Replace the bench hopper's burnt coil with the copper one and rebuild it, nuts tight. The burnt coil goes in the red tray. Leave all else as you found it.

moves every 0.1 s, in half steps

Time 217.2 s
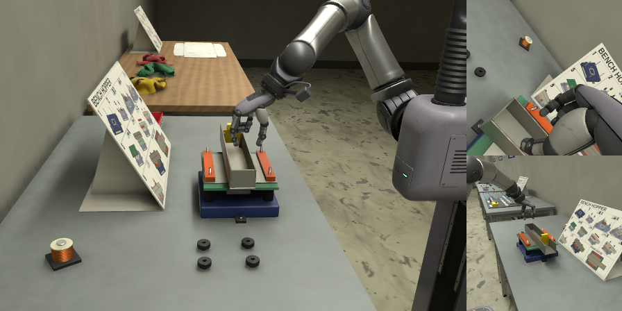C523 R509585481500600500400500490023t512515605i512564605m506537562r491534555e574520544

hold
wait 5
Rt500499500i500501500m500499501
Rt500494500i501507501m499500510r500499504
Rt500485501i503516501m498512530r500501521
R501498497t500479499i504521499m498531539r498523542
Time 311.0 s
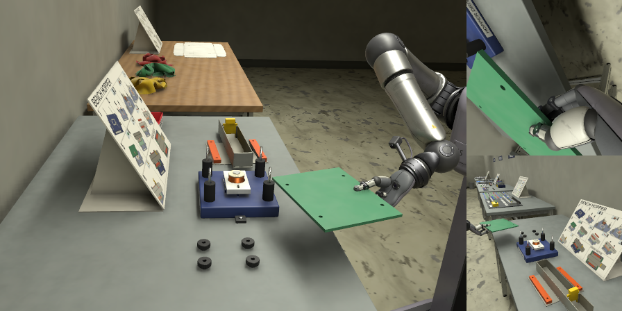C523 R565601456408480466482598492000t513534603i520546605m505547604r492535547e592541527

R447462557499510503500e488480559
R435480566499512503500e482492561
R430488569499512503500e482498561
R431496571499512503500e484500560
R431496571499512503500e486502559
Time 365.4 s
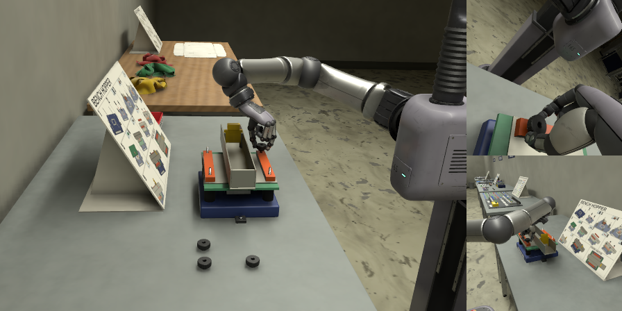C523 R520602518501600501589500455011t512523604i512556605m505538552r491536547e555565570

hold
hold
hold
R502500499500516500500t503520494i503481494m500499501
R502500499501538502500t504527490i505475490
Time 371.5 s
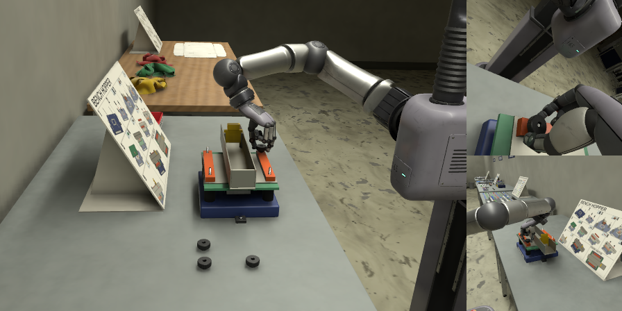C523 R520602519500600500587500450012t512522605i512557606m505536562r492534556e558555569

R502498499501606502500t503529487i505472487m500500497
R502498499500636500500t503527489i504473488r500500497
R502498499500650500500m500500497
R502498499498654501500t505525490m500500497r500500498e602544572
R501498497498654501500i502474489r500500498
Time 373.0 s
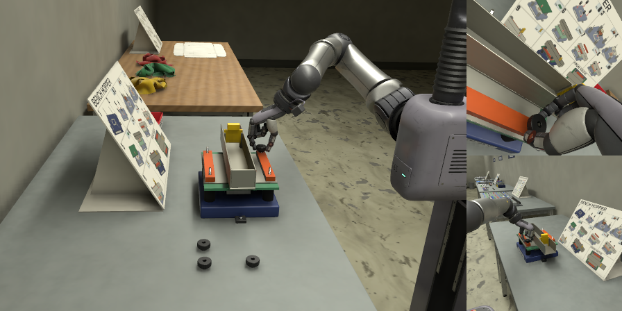C523 R521602518502600499408502538011t514524604i513556605m506537553r492536547e574547578

R499498498503656503500t501520493i503479493
R500498500503656501500t502522492i504478492e436430376
R502496499503632501500t502523491e462440391
R502496499503584501500t502522492i503480492
R499496498503540501500t504524491i499478491
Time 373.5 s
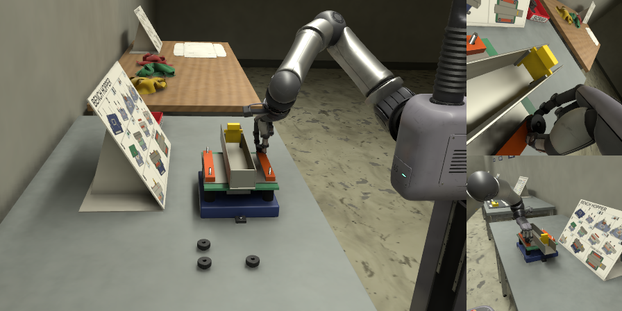C523 R521602518501600499477501597010t511523604i518555605m506537553r492536547e563532555

Rt507527490i499475489
Rt507525490i503477490
Rt504521493i503482494
Rt502515496i501487496
R502498499500490500500t500506499i501495499
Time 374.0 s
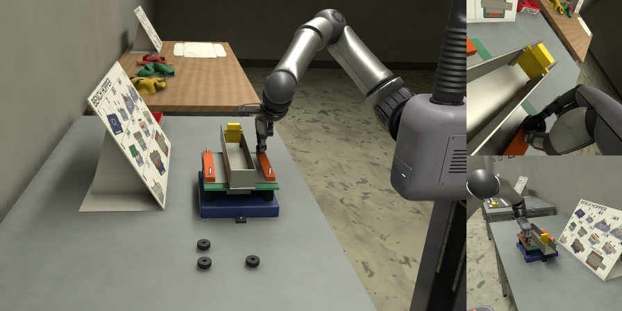C523 R520602518500600500487500599010t514523605i512555605m506537553r492536547e562532553

R502498499500476500500t499499500i501500500
R502494499498436501500t499498500i501502500
R504490499498394501500t499497500i501503500e550514574
R508482499498364501500t499496500i501504500e569536608
R510480499501350502500t499495500i500505500m500499504r500499503e580566627
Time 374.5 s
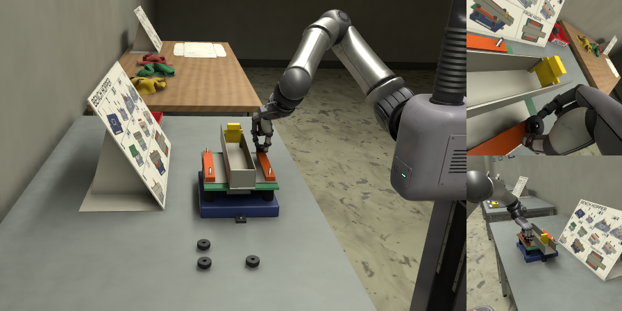C523 R521601519501600499441502580016t514519605i514559605m506537553r492536547e569534563

R508482497501346502500t499497500i499503500m500499506r500499504e577612637
R505490496501344502500m500499507r500499504e571644626
R501496497501348502500t499500500m500500505r500499505e564658603
R502500499501350502500m500500504r500499504
R500498500501354502500r500499503
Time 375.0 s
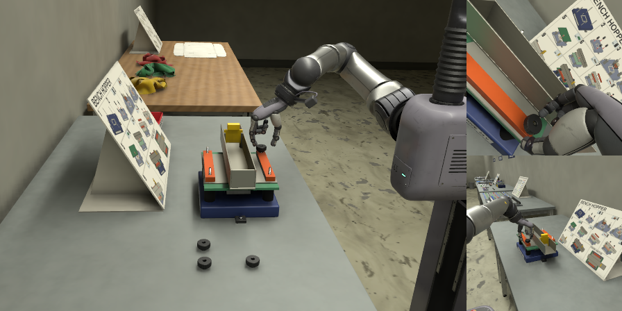C523 R522599518502600500401502483020t513516605i513562605m506536561r492534554e583560587

R500498500499356503500t500501500r500500502
R498498501499358503500
R498498501497358503500
R497498499499356503500
R499498496499352503500
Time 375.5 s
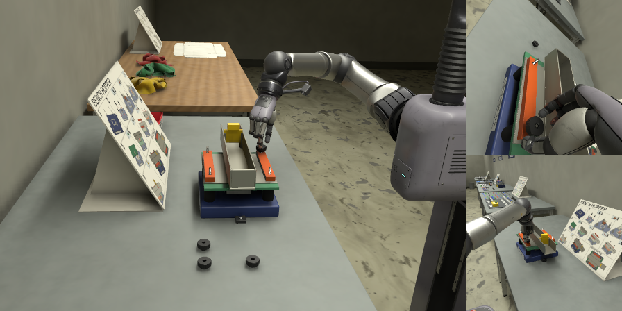C523 R522599519502600501455502411019t513517605i513562605m506536562r492534555e583564588

R498500494498348501500
R496506495496346499500
R494512496496344499500
R494516496497344499500e398480416
R494514496497366499500
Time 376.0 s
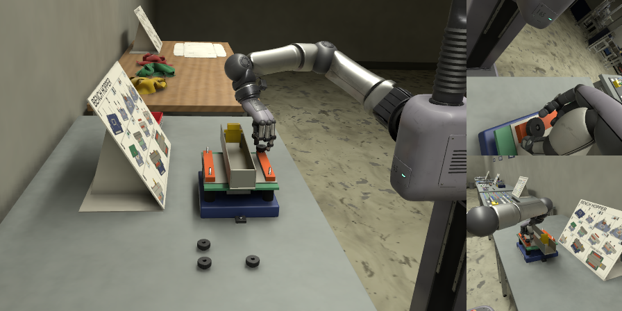C523 R521601519500600501559501419019t513517605i513562605m506536562r492534555e564555574

R496508495497414499500
hold
R502500499501488502500
hold
hold
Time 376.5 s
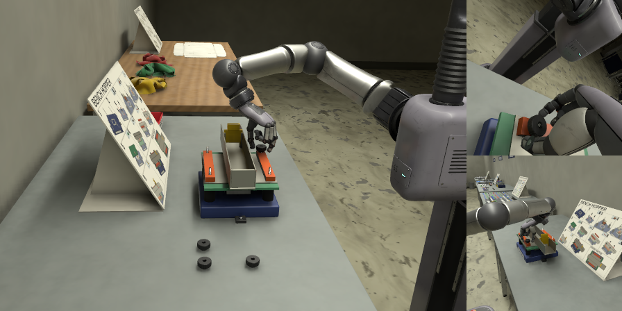C523 R520602519500600500590500456019t513517605i513562605m506536562r492534555e557555568

R501498497500502500500t500505500i500497500
R501498497500506500500t500506500i500495500
R502498499500514500500t500506500i500495500
R502498499500526500500i500495500
R502500499500564500500t501513496i502488497m500500499r500500499
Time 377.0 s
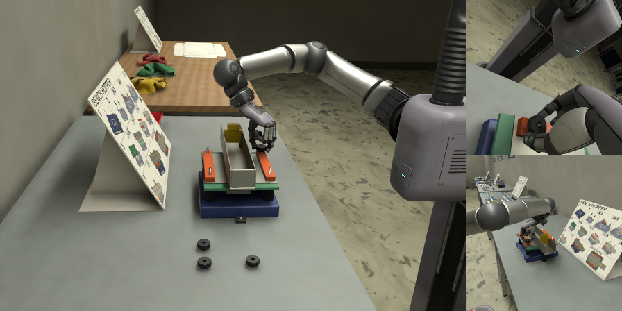C523 R520602519500600500587500450012t512522605i513558606m506536562r492534555e558555569

R502500499500606500500t503527489i504475490m500500498r500500497
R502500499500638500500t504532485i505470485m500500497
R504498499500650500500t504527488i504473488m500500497
R503498497500654500500t505525490i504474489m500500497r500500498e602544573
R501498497498654501500t505524491i503475490m500500497r500500498
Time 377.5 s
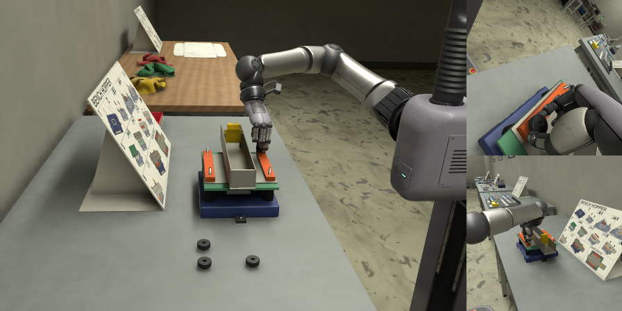C523 R521603519500600502514502401008t511525604i514557605m506536559r492534552e574559583

R501498496498648501500t506522492i503477491r500500498
R501498496498642501500t505519493i501479492m500500497r500500498
R503496495499638503500t507520492i498478491r500500498
R499498496499636503500t507521492m500500497r500501498e515506506
R497498499499638503500t504520493i503479493m500501498r500501498e489480493
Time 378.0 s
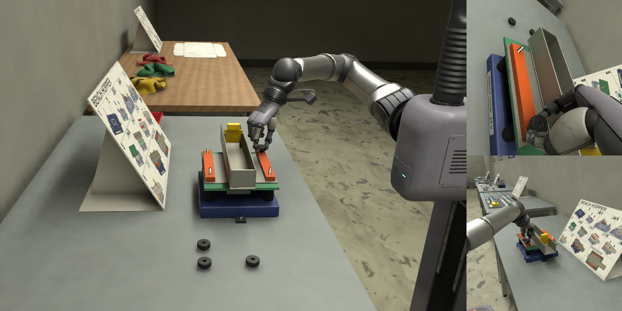C523 R521603518502600501422502437009t514525604i512557605m506536555r492534549e586565589

R497496499499642503500t502519493i503480493
R499496498501646502500t500518494i503481494m500501499r500501498
R497496499501650504500t500517494i503482494e425384421
R497498499501654504500
R498498501501656504500
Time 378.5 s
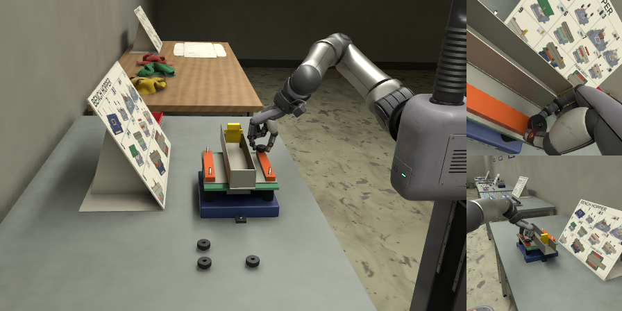C523 R521603518502600499407502536010t515524604i512556605m506538553r492536547e575547578

R498496501503656501500t500519493i504481493
R501496502503656501500t500522492i504479492
R502496499503636501500t500525490i503478491e454448393
R504496499503590501500t503530487i503475488
Ri504474488
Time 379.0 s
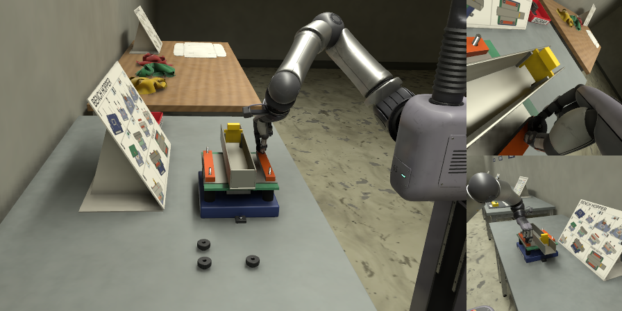C523 R520603518500600500476500597010t513523604i512555604m506538553r492536547e562534555

R506496500500516500500t503529488i505475489
Rt502527489i504476490
Rt501526490i503478491
Rt501521492i502482493
R502498499498490501500t500509498i500492498
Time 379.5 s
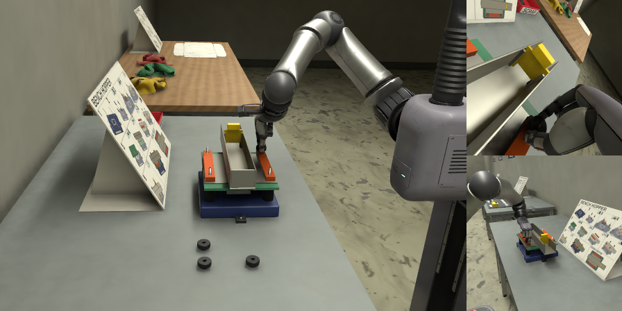C523 R520603518500600500488500599010t514523604i512555605m506538553r492536547e562533554

R504498499498478501500t500499500i501500500
R504494501498440501500t500498500i501502500
R504490501500398500500t500497500i501503500e547512571
R508484499500364500500t499497500i500503500e566534603
R510480499500350500500t500497500e579562623
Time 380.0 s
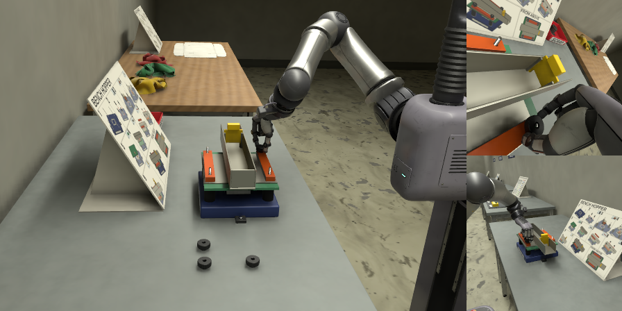C523 R521601519501600499443501582016t514519605i514559605m506538553r492536547e568535563

R508482497500346500500t500496500i500501500m500500501r500500501e581598631
R505488496501346502500t499498500m500499504r500499504e578636626
R503494497501346502500i500501500m500500505e570648603
R502498499501350502500i499502500m500500505r500499505
R500498500499352503500t499500500m500500505r500499504
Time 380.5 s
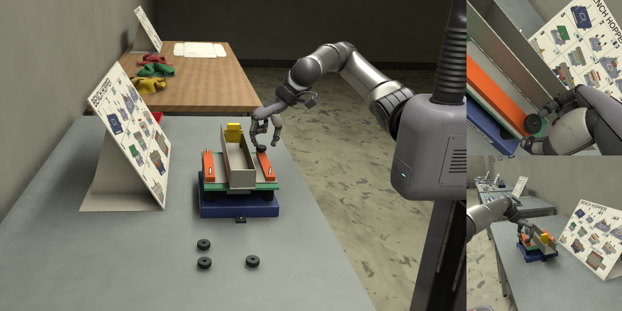C523 R522599518502600500401502485019t513517605i513560605m506537557r492535551e583559587

R497498499499356503500m500499504r500499504
R497498499499358503500
R497498499499358503500m500500502r500500502
R497498499499356503500
R499498498498352501500
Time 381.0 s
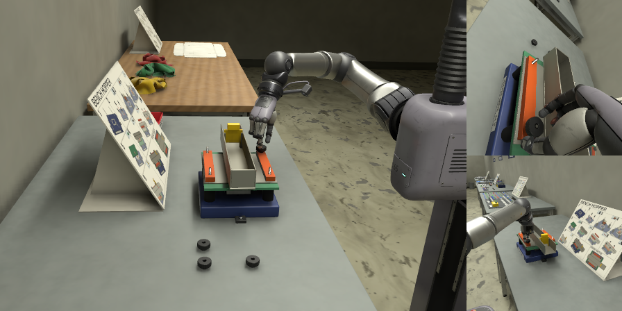C523 R522600519501600502462502407020t513516605i513561605m506536562r492534555e583564588

R499500496496348501500
R496506495496346501500
R494512494496344499500
R494516494497344499500
R496514493497362499500e415488421
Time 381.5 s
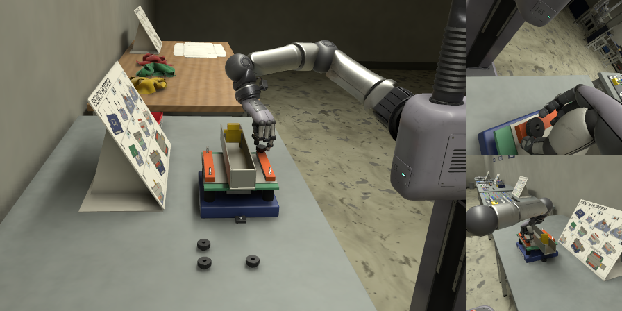C523 R521601519500600501566501425020t513516605i513561605m506537562r492534555e564554574

R498508494497410499500
R499502498500456500500
hold
hold
hold
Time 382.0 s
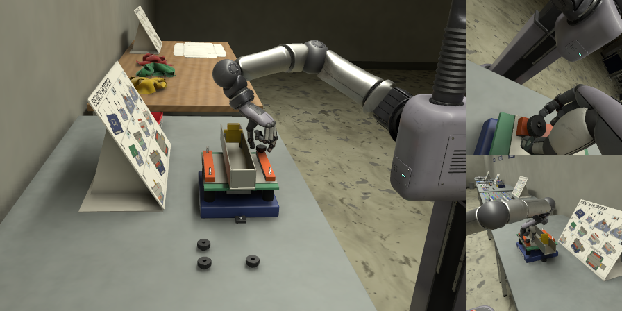C523 R520602518500600500590500457020t513516605i513561605m506537562r492534555e557554568

R501500497500504500500t500503500i500499501
R501500497500506500500t500506500i500496501
R502500499500512500500
R502498499500526500500t500505500i500494500
R502498499501564502500t500506499i501492498
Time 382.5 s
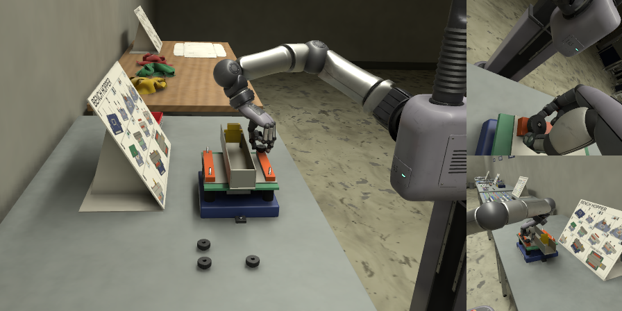C523 R520603518500600500585500448013t513522605i513558606m506537562r492534555e558554569

R504498499501606502500t502519494i503479493m500500498r500500498
R502498499500638500500t503530487i505470486m500500497
R502498499500650500500t504529488r500500497e599536581
R502498499498654501500i505472487m500500497
R501498497498654501500t506525490i504473488m500500497r500500498
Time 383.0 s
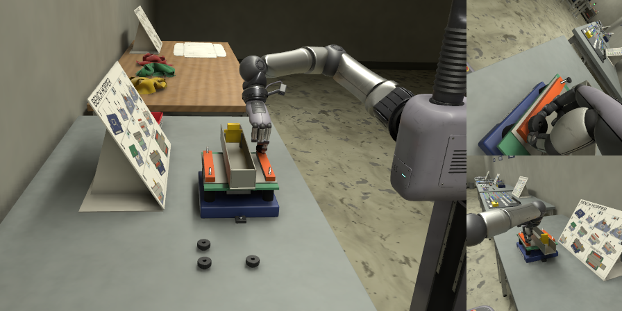C523 R521603519500600502504502400009t510525604i513556605m506537559r492534552e574558583

R501498497496650501500t507523491i503475490r500500498
R499496496496642501500t506518494i503479493m500500497r500500498
R501496496499638503500t505515495i502482494r500500498
R501498496499636503500t505513496i501484495m500500497r500500498e513510506
R501498496501638502500t503511497i502486496r500501498
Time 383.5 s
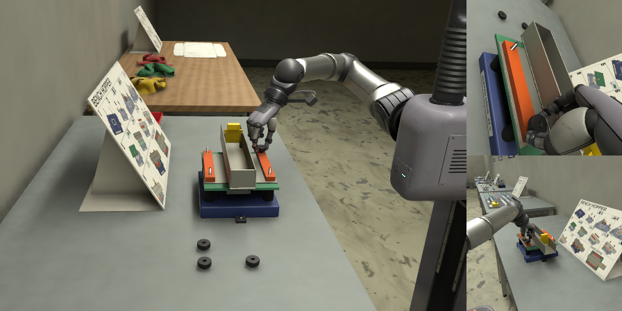C523 R521603518502600501417502445010t513524604i513556605m506537554r492534549e586565589

R499498498501642502500t503510497i502487496r500501498e463450477
R499496498501646502500t503512497i502486496m500501499
R499496498501650504500t503514496i503483495r500501499
R499496498501654504500t502519494i503479493
R499496498503656503500t502520493i503478492r500501499
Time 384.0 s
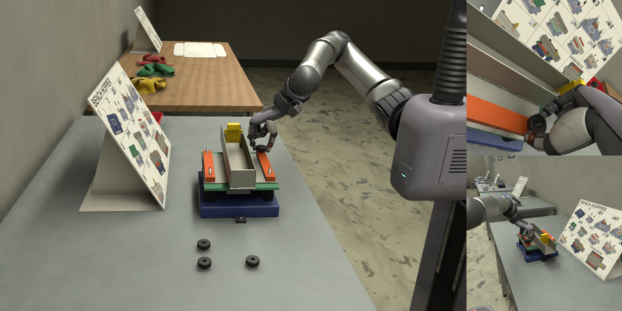C523 R521603518502600498411503546010t514524604i512556605m506538553r492536547e575548579

R499496498505656503500
R501498497504656501500t502519493i503481493
R501496497503636501500t502518494i503482494e455444389
R501496497503590501500t502517495i503483495
hold
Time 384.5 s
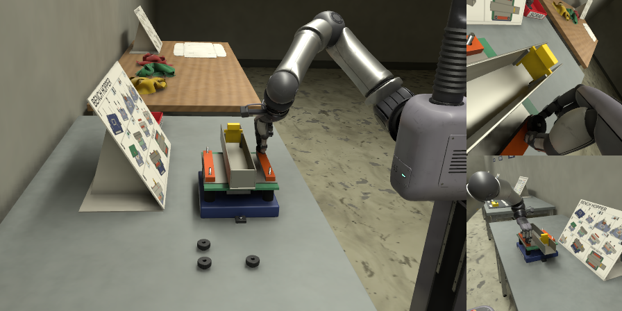C523 R520603518500600499484501599010t513523604i513556605m506538553r492536547e562533555

R502496499501514502500t503516495i503484495
Rt502514496i502485495
Rt502512496i501488496
Rt502510497i501490497
R501498497500492500500t501504499i501496499
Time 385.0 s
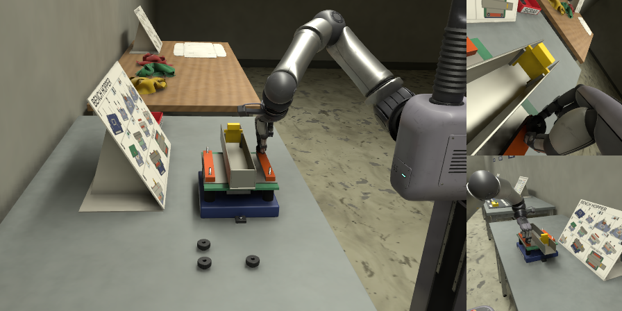C523 R520603518500600499487501599011t513522604i513555605m506538553r492536547e562533554

R501498497500478500500t500501500i501501500
R504494499500440500500t500499500i500502500
R504490499500398500500t500497500i500503500e546514569
R508484499500366500500t500496500i500503500e566534603
R510480499500352500500t499496500i500504500m500499503r500499503e579560623
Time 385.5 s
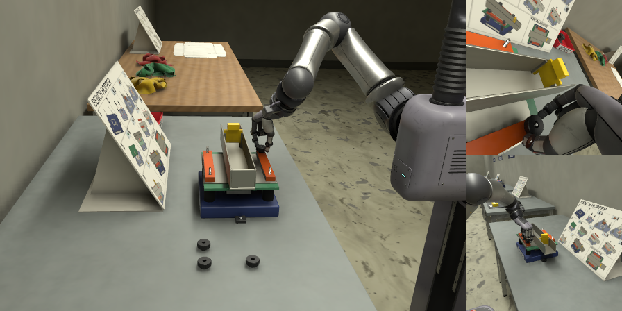C523 R521601519501600499434501575017t513519604i513560606m506538553r492536547e568534563

R508482497501346502500t500497500m500499506r500499504e580602634
R506490498501346502500m500499506r500499504e576638627
R501494497501348502500m499500505r500499505e569648606
R502498499501350502500m499500504r500499504
R499498498499352503500r500499504
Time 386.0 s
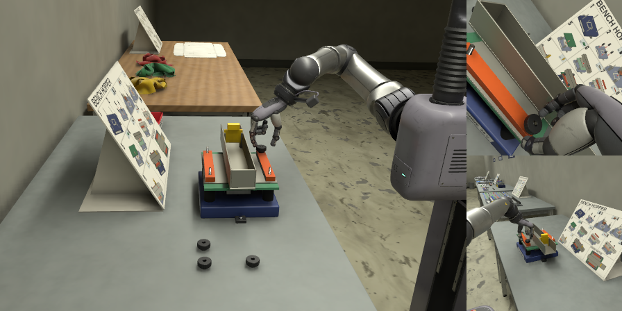C523 R522600518502600500403502475020t513517604i513562606m505536561r492534554e583559587

R500498500499354503500
R498498501499358503500i500499500
R497498499499358503500
R497498499497358503500
R499498496497352503500
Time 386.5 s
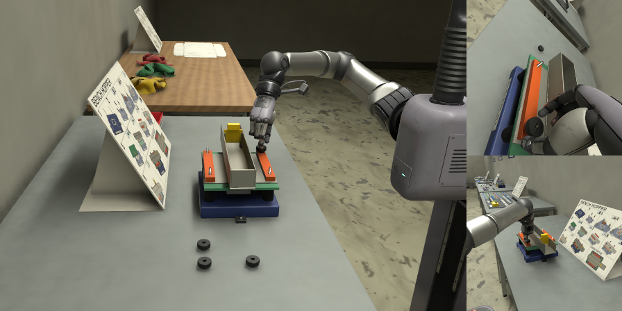C523 R522600519501600502472502404020t513517604i513562606m505536562r492534555e583564588

R499500496496348501500
R496506495498344501500
R494512494498344501500
R494516494498344501500
R494514496497364499500
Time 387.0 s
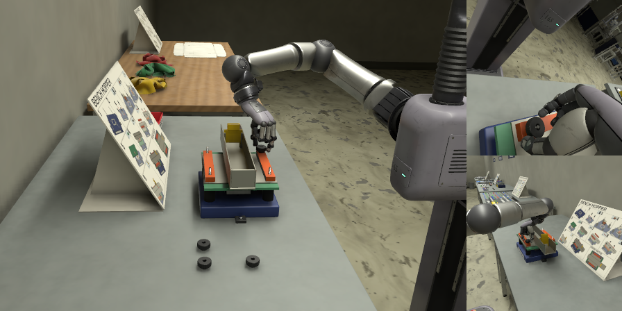C523 R521602519499600501574501432020t513517604i513562606m505536562r492534555e564554574

R499508496497410499500
R499502498499456498500
R502500499
hold
hold
hold
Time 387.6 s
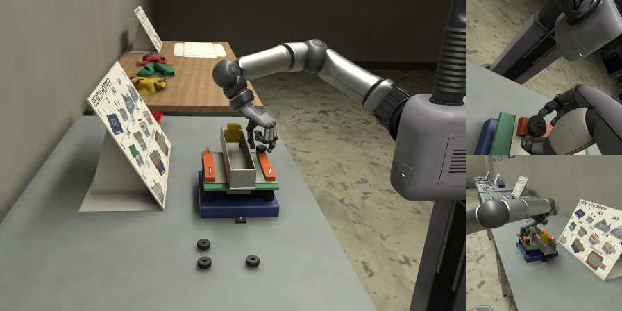C523 R520603518500600500590500456020t513517604i513562606m505536562r492534555e557553568

hold
R501498497501502502500t500505500i500495500
R501498497501506502500
R501498497500512500500i500494500
R502498499500526500500t500504500e512510517
R502500499500564500500t500508498i501490497
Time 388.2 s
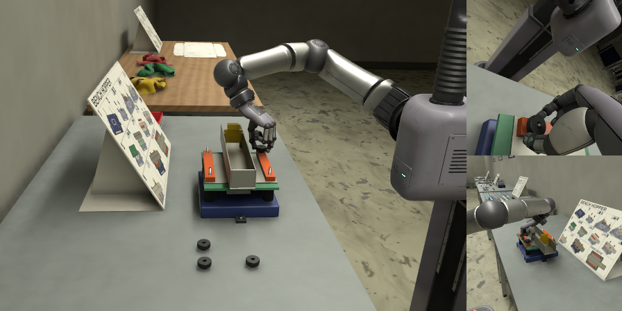C523 R520603518500600500585500448012t513522605i513557606m505536562r492534555e558553569

R502500499501606502500t502526491i504474489m500500498r500500498
R502498499500638500500t505538480i507463478m500500497
R502498499500650500500t506535482i507465480r500500497
R502498499498654501500t506534484i507466482m500500497
R501498497498654501500t506530486i506468484r500500498e597552565
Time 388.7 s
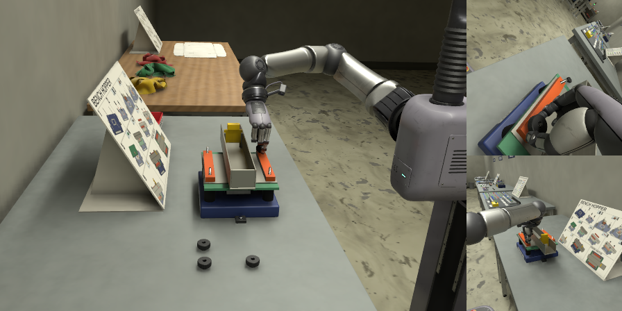C523 R521603519500600502504502400009t511525604i513556605m505536558r492534552e574558583

R501498497496650501500t505527489i505471487m500500497r500500498
R501498497496642501500t505521492i504476491r500500498
R501498496499638503500t504516494i503480493m500500497r500500498
R501498496499636503500t503513496i503484495r500500498e512508504
R501498497501638502500t502509498i502487497m500500498r500501498e487482492
